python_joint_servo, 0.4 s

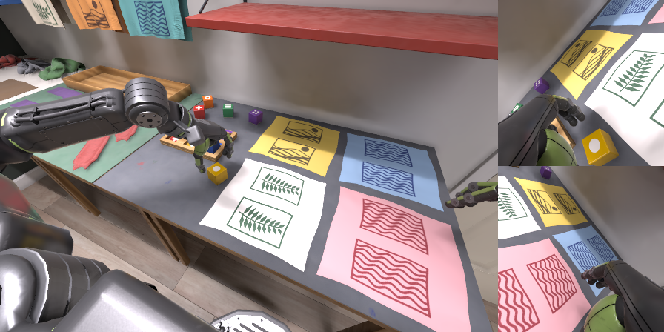R joints 101 77 -76 131 -90 75 -148, 381 -241 130, -1 0 -100, 91 42 -1, 96, tips 15 -12 123, 21 106 124, 4 106 125, -13 107 122, -28 104 102. L joints 104 82 -93 132 78 -66 35, 398 274 70, 0 0 -100, -95 31 0, 68, tips 15 -5 124, 23 -88 125, 6 -88 125, -10 -40 66, -21 -39 60. Torso joints 275. Base. Head 25 45. Camera 94 34 426, 64 30 -71, 42 -91 0
right.servo_j([1.771, 1.341, -1.330, 2.289, -1.575, 1.314, -2.580])
right.gripper.move(0.096)
right.move_thumb(0.015, -0.012, 0.123)
right.move_index(0.021, 0.106, 0.124)
right.move_middle(0.004, 0.106, 0.125)
right.move_ring(-0.013, 0.107, 0.122)
right.move_little(-0.028, 0.104, 0.102)
left.servo_j([1.808, 1.436, -1.615, 2.302, 1.362, -1.146, 0.610])
left.gripper.move(0.068)
left.move_thumb(0.015, -0.005, 0.124)
left.move_index(0.023, -0.088, 0.125)
left.move_middle(0.006, -0.088, 0.125)
left.move_ring(-0.010, -0.040, 0.066)
left.move_little(-0.021, -0.039, 0.060)
torso.move(0.275)
base.move(0.000, 0.000, 0.000)
head.move(0.437, 0.786)

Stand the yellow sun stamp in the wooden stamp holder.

left.servo_j([1.798, 1.439, -1.619, 2.324, 1.343, -1.138, 0.628])
left.move_thumb(0.015, -0.006, 0.124)
left.move_middle(0.006, -0.089, 0.125)
left.move_little(-0.022, -0.039, 0.059)
